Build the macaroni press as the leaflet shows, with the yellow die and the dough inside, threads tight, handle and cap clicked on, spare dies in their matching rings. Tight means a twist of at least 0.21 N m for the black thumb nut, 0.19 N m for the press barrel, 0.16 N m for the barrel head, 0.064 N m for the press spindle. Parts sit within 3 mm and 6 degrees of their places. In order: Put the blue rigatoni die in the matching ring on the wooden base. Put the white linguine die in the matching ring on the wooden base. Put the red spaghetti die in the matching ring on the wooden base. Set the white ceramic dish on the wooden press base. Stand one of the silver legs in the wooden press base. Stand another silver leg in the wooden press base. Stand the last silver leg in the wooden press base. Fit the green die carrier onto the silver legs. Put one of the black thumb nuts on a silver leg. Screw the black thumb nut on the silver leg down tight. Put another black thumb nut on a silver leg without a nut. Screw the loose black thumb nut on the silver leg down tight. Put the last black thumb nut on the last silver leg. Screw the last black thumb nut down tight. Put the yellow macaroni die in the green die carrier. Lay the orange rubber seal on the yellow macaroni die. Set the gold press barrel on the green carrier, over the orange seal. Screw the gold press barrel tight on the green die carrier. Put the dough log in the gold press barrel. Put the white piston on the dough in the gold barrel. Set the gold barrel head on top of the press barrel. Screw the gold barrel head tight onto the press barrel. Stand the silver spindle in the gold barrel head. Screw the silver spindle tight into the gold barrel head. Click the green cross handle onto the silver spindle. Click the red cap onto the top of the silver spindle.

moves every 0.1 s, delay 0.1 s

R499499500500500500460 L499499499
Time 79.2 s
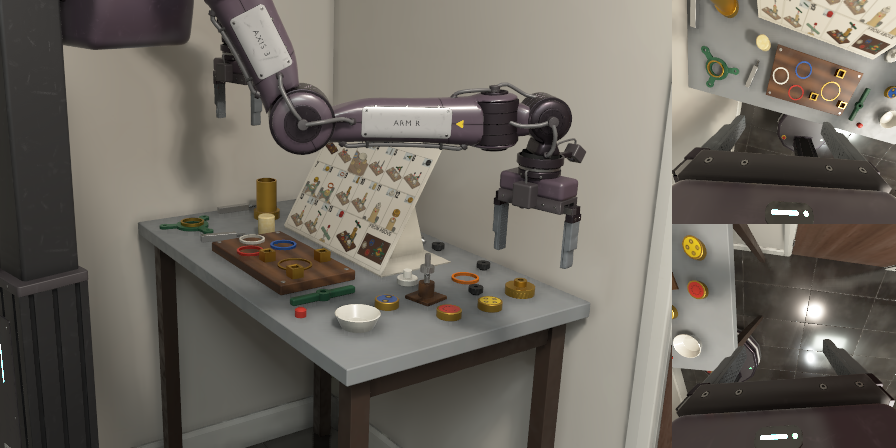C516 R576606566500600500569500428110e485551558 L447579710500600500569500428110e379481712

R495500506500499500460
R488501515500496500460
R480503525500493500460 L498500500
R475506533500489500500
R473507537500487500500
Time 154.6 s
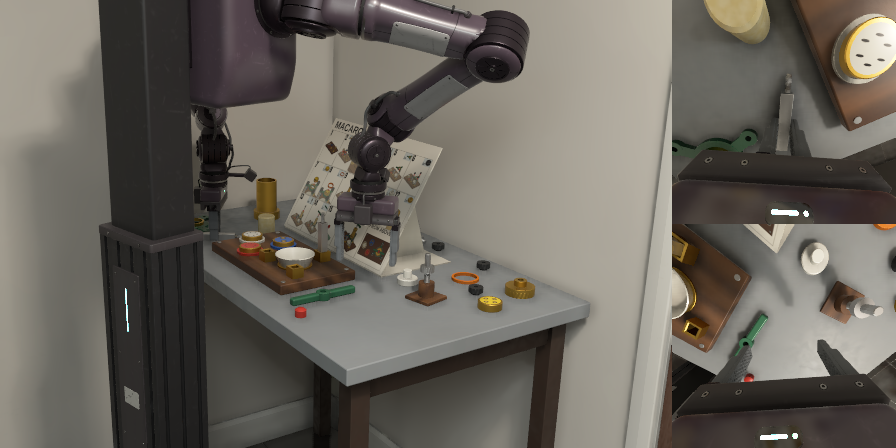C516 R515636644500600501596500472095e563528599 L430655739500600500496500400015e382528755

hold
hold
hold
hold
L502497499500500506500
L504495498501500512500
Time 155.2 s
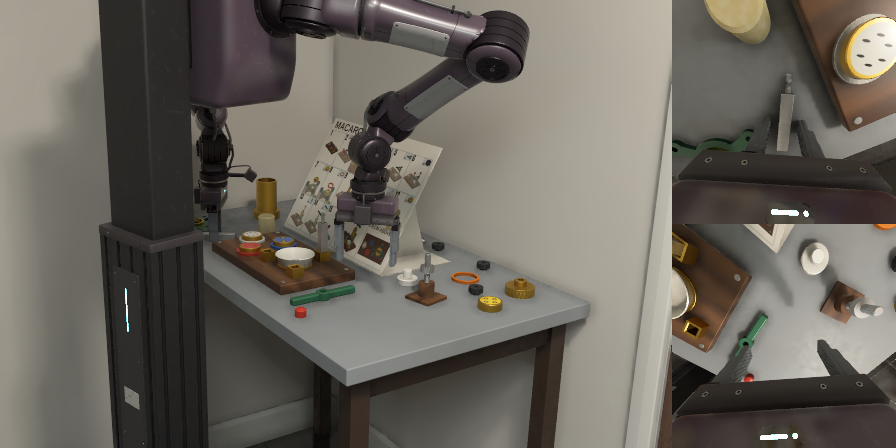C516 R515636644500600501596500472095e563528599 L429655739498600500497500400038e382528755

L507495499501500516500
L507496499501500517500
L507497499501500517500
L507498499501500517500
L506500498501500517500
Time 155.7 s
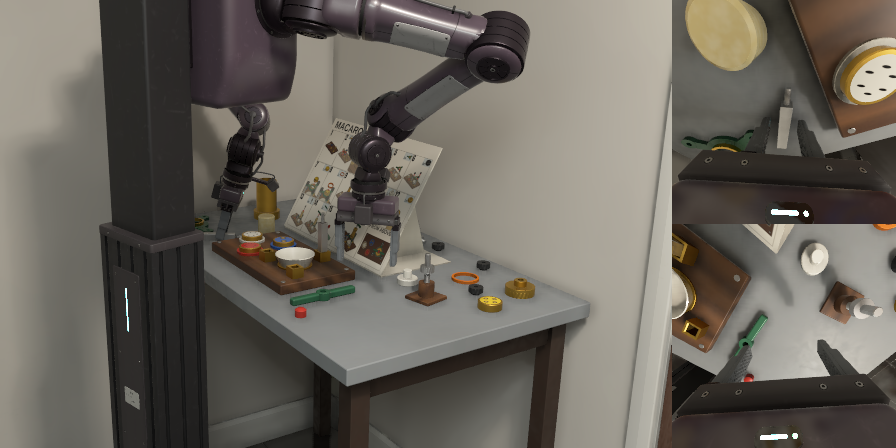C516 R516636644500600501596500472095e563528599 L433653739470595501497500400038e403534759

L506501498501500515500
L504501498501500511500
L502500499501500507500
L500500500
hold
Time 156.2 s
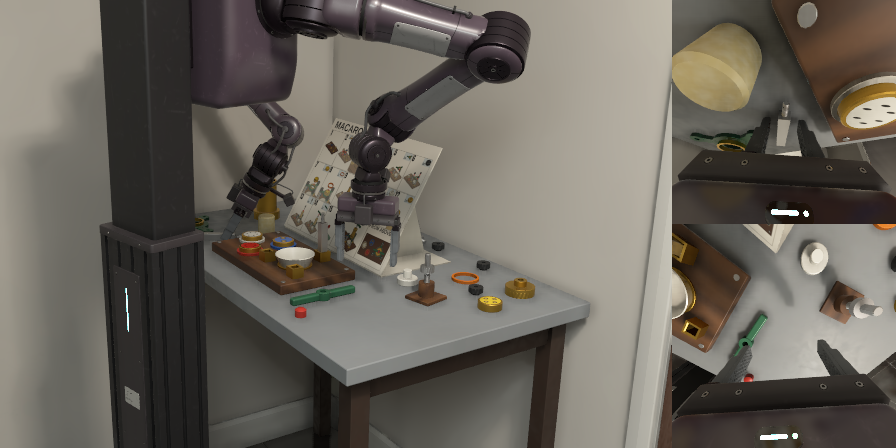C516 R516636644500600501596500472095e563528599 L436654738450587502497501400038e422541755

hold
L499500499500500500462
hold
hold
hold
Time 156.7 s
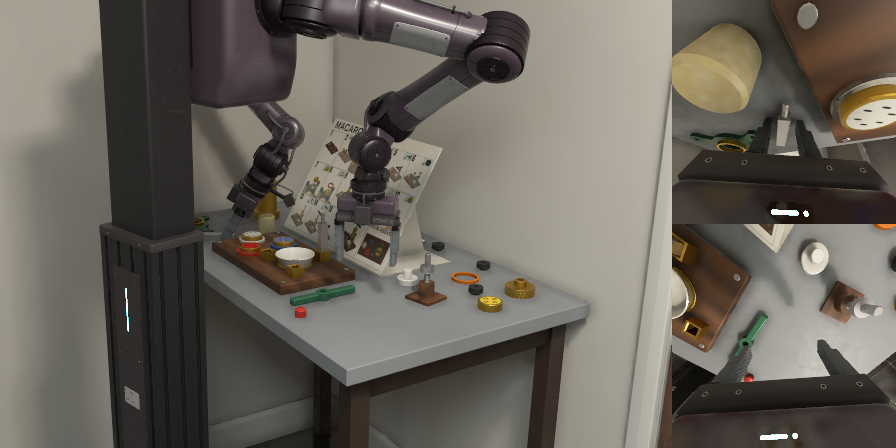C516 R516636644500600501596500472095e563528598 L436654738450587502497501400026e423541755

hold
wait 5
L499500501
hold
hold
hold
